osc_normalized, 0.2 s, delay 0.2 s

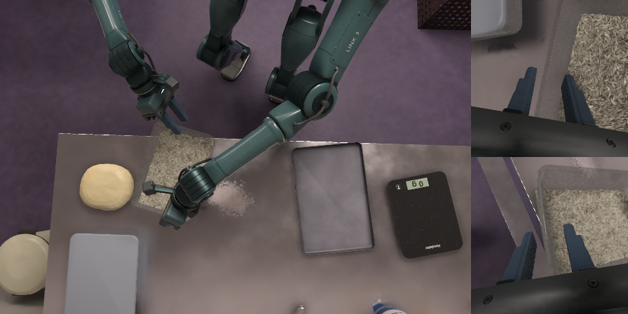R 489 -34 67, 28 63 -72, 87 15 47, 35. L 710 42 46, 52 -26 -81, -85 -15 -50, 32. Camera 585 186 977, -9 -6 -99, -45 89 -1

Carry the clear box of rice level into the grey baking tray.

[0.014, 0.002, -0.033, 0.000, 0.000, 0.000, 0.37, 0.000, -0.002, -0.003, 0.000, 0.000, 0.000, 0.56]
